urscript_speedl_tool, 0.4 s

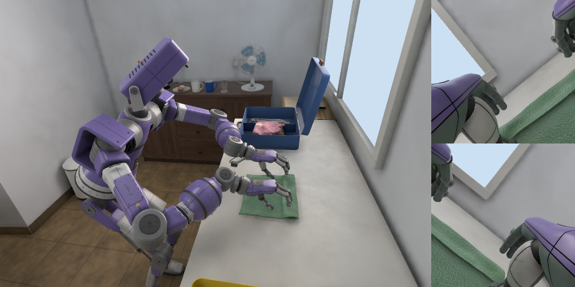R 181 639 672, 53 84 -11, 83 -54 -8, 50, tips 15 15 124, 21 80 125, 4 80 125, -13 80 122. L 218 640 843, 54 83 -12, -79 55 28, 50, tips 15 -14 124, 21 -79 125, 4 -79 125, -13 -80 122. Base. Camera 690, -4 49 87, 100 7 0

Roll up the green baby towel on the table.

speedl(in_tool([-0.002, 0.015, -0.010, 0.41, 0.03, 0.00]), a=5) # right
rq_move(123) # right
set_thumb([0.000, 0.000, 0.000]) # right
set_index([0.000, 0.000, 0.000]) # right
set_middle([0.000, 0.000, 0.000]) # right
set_ring([0.000, 0.000, 0.000]) # right
speedl(in_tool([0.000, -0.015, -0.008, -0.41, 0.05, 0.00]), a=5) # left
rq_move(123) # left
set_thumb([0.000, 0.000, 0.000]) # left
set_index([0.000, 0.000, 0.000]) # left
set_middle([0.000, 0.000, 0.000]) # left
set_ring([0.000, 0.000, 0.000]) # left
set_base([0.000, 0.000, 0.000])
